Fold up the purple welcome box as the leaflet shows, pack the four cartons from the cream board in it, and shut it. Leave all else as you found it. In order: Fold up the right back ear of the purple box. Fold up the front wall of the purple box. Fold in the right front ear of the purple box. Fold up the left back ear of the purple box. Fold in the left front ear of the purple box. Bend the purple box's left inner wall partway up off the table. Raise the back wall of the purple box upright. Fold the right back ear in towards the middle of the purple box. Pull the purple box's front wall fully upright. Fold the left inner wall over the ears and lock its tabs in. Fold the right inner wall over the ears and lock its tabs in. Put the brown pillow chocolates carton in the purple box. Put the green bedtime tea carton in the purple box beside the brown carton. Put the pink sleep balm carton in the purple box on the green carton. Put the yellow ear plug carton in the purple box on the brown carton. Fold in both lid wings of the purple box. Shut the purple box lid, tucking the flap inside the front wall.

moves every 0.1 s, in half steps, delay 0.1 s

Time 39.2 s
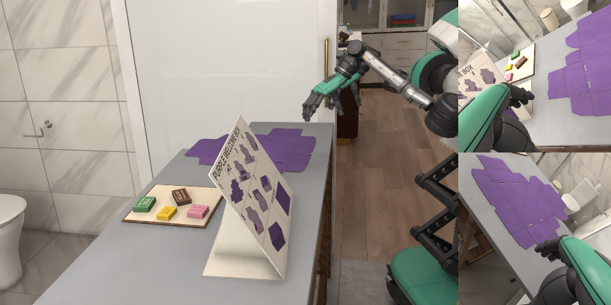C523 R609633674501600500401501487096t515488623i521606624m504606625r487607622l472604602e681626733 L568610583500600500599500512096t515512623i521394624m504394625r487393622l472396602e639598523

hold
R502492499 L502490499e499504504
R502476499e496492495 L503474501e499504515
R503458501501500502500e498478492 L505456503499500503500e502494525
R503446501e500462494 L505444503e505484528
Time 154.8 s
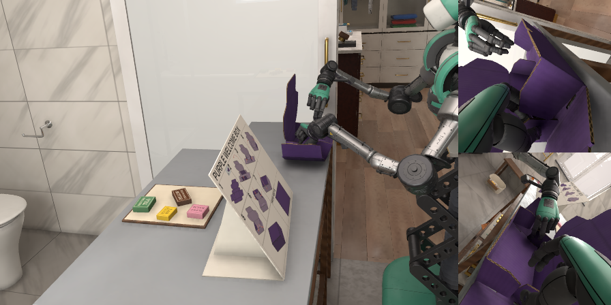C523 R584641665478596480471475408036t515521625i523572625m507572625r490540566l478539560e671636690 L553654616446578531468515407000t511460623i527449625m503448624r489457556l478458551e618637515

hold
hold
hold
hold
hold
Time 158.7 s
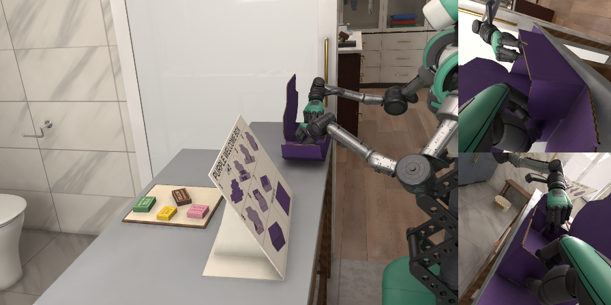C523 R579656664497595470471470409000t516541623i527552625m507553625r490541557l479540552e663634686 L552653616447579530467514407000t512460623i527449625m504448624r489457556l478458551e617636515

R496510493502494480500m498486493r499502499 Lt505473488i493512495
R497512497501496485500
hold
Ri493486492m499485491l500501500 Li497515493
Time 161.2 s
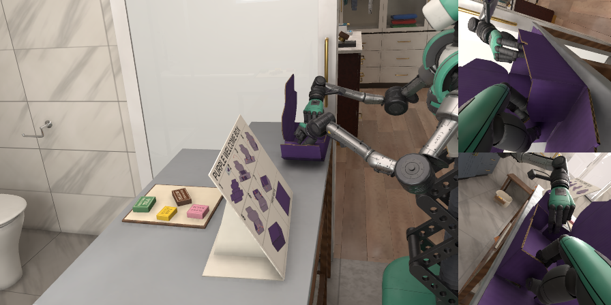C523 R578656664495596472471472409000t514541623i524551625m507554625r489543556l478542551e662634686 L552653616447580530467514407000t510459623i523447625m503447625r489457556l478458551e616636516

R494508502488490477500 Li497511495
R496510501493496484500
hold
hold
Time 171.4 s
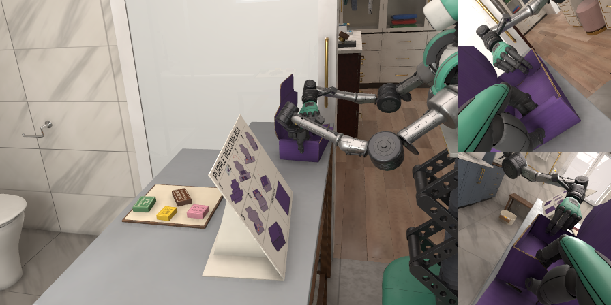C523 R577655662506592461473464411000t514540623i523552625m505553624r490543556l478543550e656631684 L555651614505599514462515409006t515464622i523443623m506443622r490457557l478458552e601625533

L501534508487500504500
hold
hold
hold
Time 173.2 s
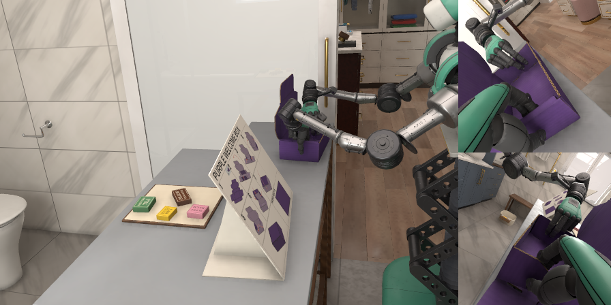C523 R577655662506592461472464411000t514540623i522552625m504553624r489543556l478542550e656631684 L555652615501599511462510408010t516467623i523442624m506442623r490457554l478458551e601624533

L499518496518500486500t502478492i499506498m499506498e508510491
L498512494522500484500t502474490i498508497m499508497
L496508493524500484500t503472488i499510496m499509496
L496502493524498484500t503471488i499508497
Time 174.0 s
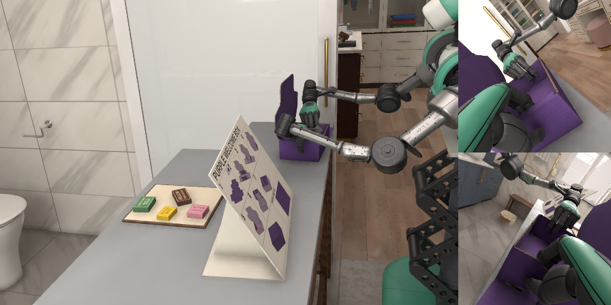C523 R577655662506592461473464411000t514540623i522552625m504553624r489543556l478543550e656631684 L555651613513593535463537415005t516464623i523444624m505444623r489456557l478458551e604628531

hold
L498504501496498499500
L498508501490498501500
L501510502486500502500t503472488i499512495m500511494
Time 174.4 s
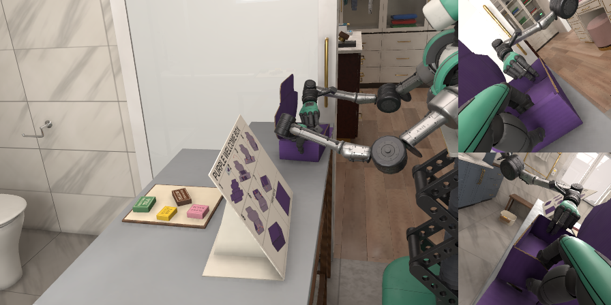C523 R577655662506592461473464411000t514540623i522552625m504553624r489543556l478543550e656631684 L555651613512594532464534413005t515464623i522444624m506444623r489456557l478458551e603627531

L501514502484500503500
L501518502484500503500
L501524502482500502500i498513495m499512494
L501528502482500502500
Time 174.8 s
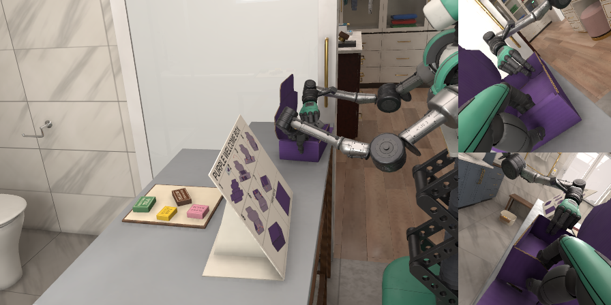C523 R577655662506592461472464411000t514540623i522552625m504553625r489543556l478543550e656631684 L555651613506597522462522410004t516463623i524444624m507444624r490456555l478458551e602626531

L501532502482500502500
L501536502482500502500
L501540502481500500500
L500540500485500499500
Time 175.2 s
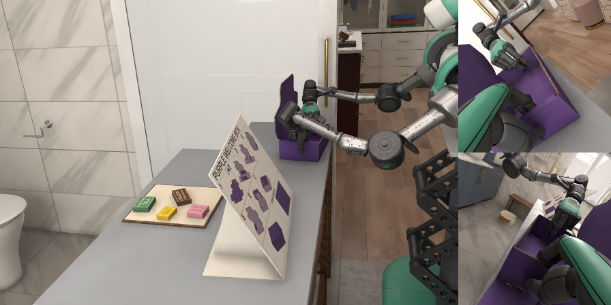C523 R577655662506592461472464411000t514540623i522552625m504553625r489543556l478542550e656631684 L555652614502599514462513409003t516463623i524444624m507444623r490457554l478458551e601624532

hold
Rt506525489i497485493
hold
Lt502475489i498510496m499510496
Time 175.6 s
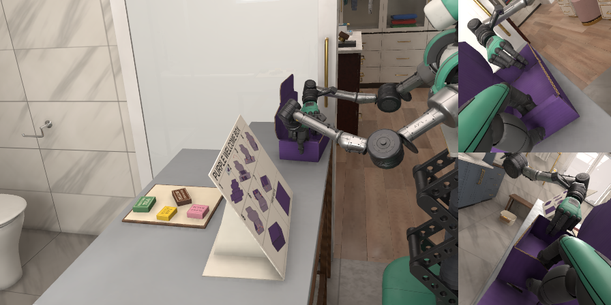C523 R578655662506592461472464411000t513540623i518552625m504553624r489543556l478542550e656631684 L555652614501599512462511408003t516463623i524445624m507444623r490457554l478458551e600624532

Ri501484493 L500540500t502479491i498508497m499508497
R498512501 Lt501482493i498507498m499506498
L500542500t501484494i498506498
Lt501485495i499505498m499505498
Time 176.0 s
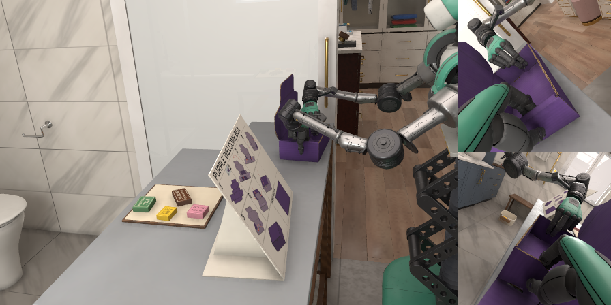C523 R578655662506592461472464411000t512540623i517552625m504553624r489543556l478542550e656631684 L555652614501599512462511408004t516463623i523444624m506444623r490457554l478458551e600624532

Ri502484492 Lt500486496m500504499
Lt500487496i500504499
L499542498t500487496
Rt505525489i498487494 Lt500488496
Lm499504499
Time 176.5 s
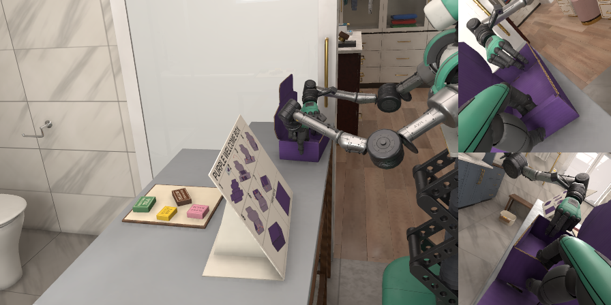C523 R577655662506592461472464411000t514540624i524552625m504553624r489543556l478542550e656631684 L555652614501599511461511408005t516464624i524444625m507444624r490457555l478458551e600624532

Rt504520492i497491496m501488493 L499538498t501485495i499505498m499505498
R498508501t501507498i498497499m500496498 L497522499t502476490i498510496m499509496
R496504501t500499500i499500500m499500500 L496506499494500494500t502472487i497512495m499511494
R496502501t500498500i500501500m498501500 L496502501494500496500m499512494
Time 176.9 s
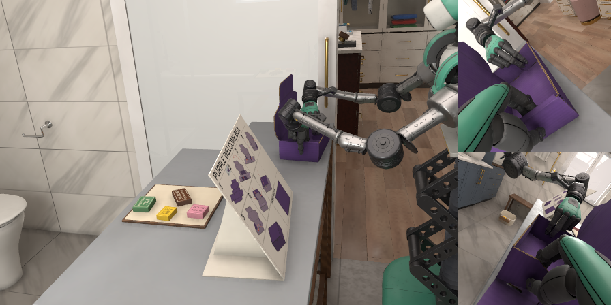C523 R577655662507592461472464411000t514539624i524553625m505554625r490543556l478542550e656631684 L555652613502600510461510408004t516463623i523444625m506444624r490457555l478458551e600623533

R497498503t500498500i500501500m499501500 L497504503495498497500i497513495
R500490500t500498500i500502500m499502500
R500478500499502498500t501495500i501508500m499506500r500499501l500499501 L500504500496500499500
R500456500511510501500t501488500i500513500m501512500r500500503l500500503
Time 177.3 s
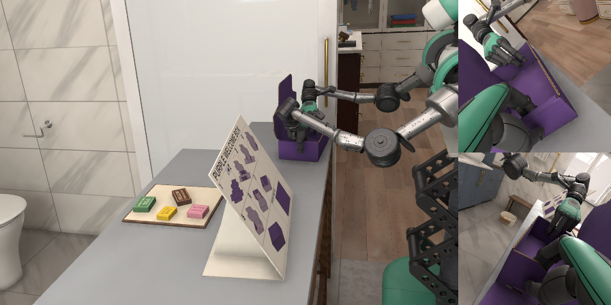C523 R577652662507592461471465411009t514534624i524558625m504558625r490543557l478542551e656630684 L554652614502600507462507408004t515462623i522443625m505444624r490457555l478458551e600623534

R502438499522520503500t501485500i500514500m502516500r500498506l500499503 L500504500
R507428502528524503500t501487500i500513500m502513500r500499503l501498506 L502504499496500501500
R509430510531522505500m501508500r501497504l501498504
R514434518532520507500i500505500r501498504 L500504494
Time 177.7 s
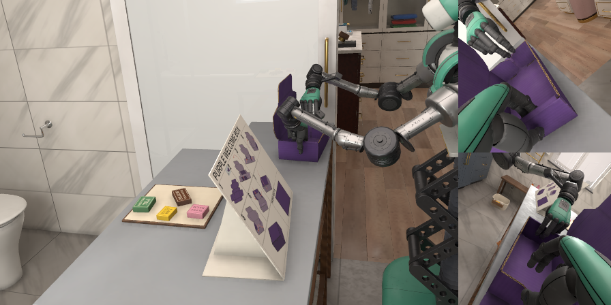C523 R578639663501598478459480411037t515520624i524572625m506573625r490541561l478540556e660630689 L554652614502600505462505408004t515462623i522443625m505444624r490457556l478458551e599622534

R518442524529518505500l500500502 L497504484
R514464517518512505500r500500502 L492504469499498498500
Rr500501501l500500502 L490504455499496498500
Rr499501501l501499502 L485504442
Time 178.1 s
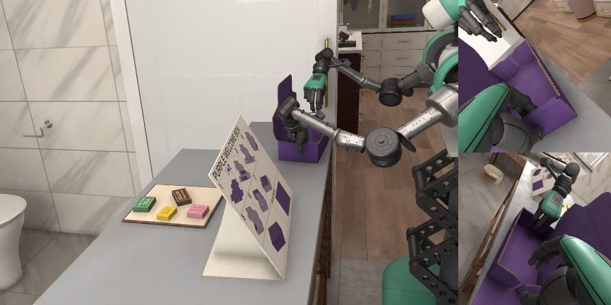C523 R580631667496600492451491413040t515519624i524574625m506574625r491540565l478540559e662627693 L553652607502600505463506407004t515462623i522444625m505444624r490457556l478458551e600622530

L483504434498496501500
R500500500 L483502428
L482502424499496498500
L482502426
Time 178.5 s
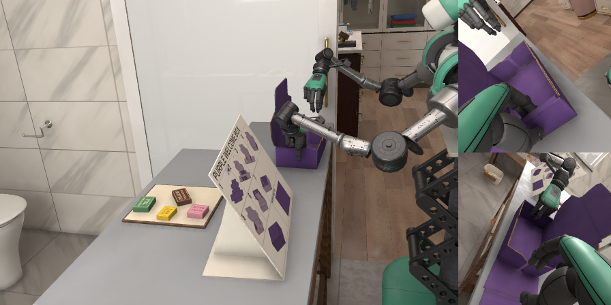C523 R580631667496600492452491413040t515519624i524574625m506574625r490540566l479539560e662627693 L549652594502600505465505406004t515462623i522443625m505444624r490457556l478458551e602622522

L484502432500496500500
L485502440
L488502449
L491502465499498498500
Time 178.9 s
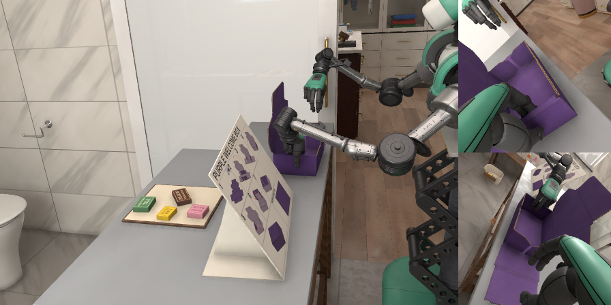C523 R580631667496600492452491413040t515519624i524574625m506574625r490540566l479539560e662627693 L546652582501600505466505406004t515462623i522443625m505444624r490457556l478458551e603621515

L494502477
hold
hold
hold
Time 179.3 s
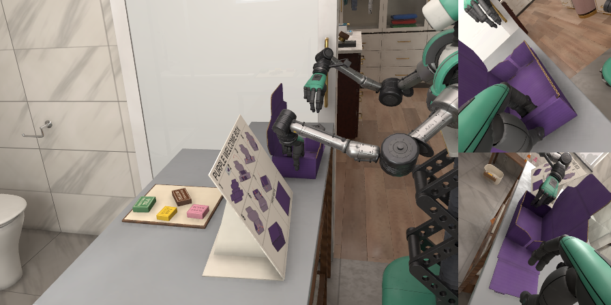C523 R580631667496600492452491413040t515519624i524574625m506574625r490540566l479539560e662627693 L545652579502600505467505406004t515462623i522443625m505444624r490457556l478458551e604621514

hold
hold
R502498499
R504498499
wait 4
Rt500495501i499506501m500494497
Rt500485502i496517502m499482485
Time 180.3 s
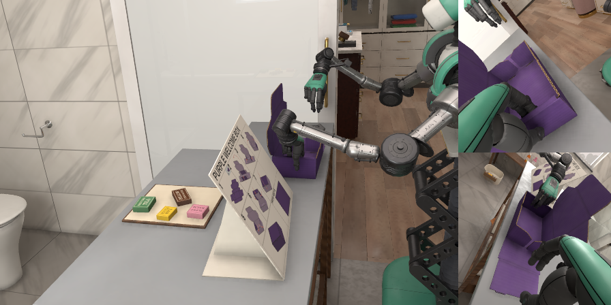C523 R581631667496600492452491413040t515519624i524574625m506574625r490540566l479539560e662627693 L545652579502600505467505406004t515462623i522443625m505444624r490457556l478458551e604621514

Rt500476500i495524500m499472466
Rt501475498i493524497m500476459
Rt500482497m501488467
Rm501497485 Lt503474488i499514494
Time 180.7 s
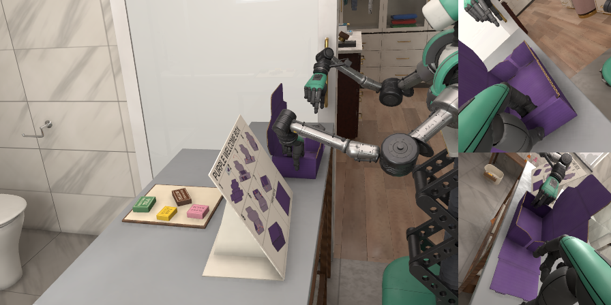C523 R581631667496600492452491413067t515491624i517604624m505543582r490540566l479539560e662627693 L545652579502600505467505406004t515462623i522443625m505444624r490457556l478458551e604621514

Rm501499494
Rt500499500i499501500m500501497
Rm500501497
hold
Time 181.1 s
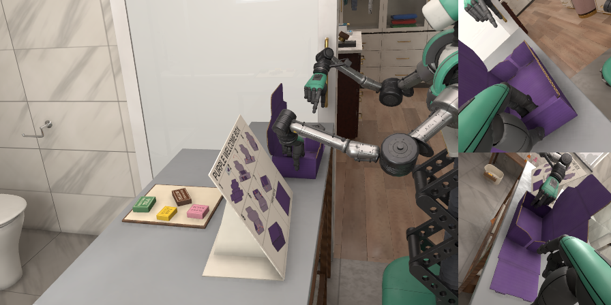C523 R581631667496600492452491413072t515487623i515606624m506543575r490540566l479539560e662627693 L545652579502600505467505406004t515462623i524444625m505444624r490457556l478458551e604621514

R499504498t501509502i500497501 Lt501482493i498509496m500508496
R496516499t500512501i500492501 L499500498t500496499i500502499m500502499
R491528499t500511501i500488501 L497500499t500501500i500499500m500499500
R487534498t500509499i500490500 L498498501t500501500i500499500m500499500
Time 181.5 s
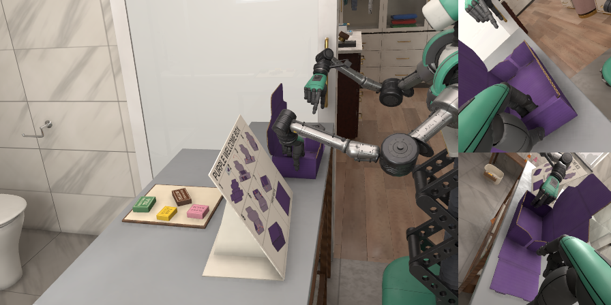C523 R580633667496600492452491413058t515497625i515597626m506544574r490540566l479539560e663628692 L545652579502600505467505406005t515463624i524443625m505443624r490457556l478458551e603621514

R487536498502498499500t500509494 L500494500t500502500i500498500m500498500
R489536497t500512487i500493491 L500484500t500502500i500498500m500498500
R489534497t500511484i500489484 L500470500t500507500i500492500m500492500r500501502l500501501
R491534499t500504491i501490483 L501446502498500501500t500512500i500488500m501487501r500500504l501503503e488478495
